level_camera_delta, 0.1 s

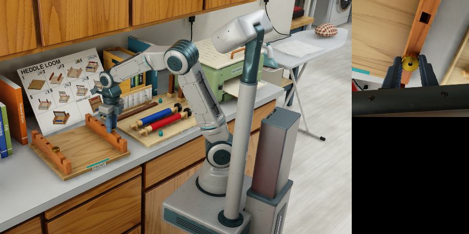R -221 925 1603, -1 100 0, 45 0 89, 26. Base. Camera 1017, 2 47 88, 100 -5 0

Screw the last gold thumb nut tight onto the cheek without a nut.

R501501500500518500490 B500500500
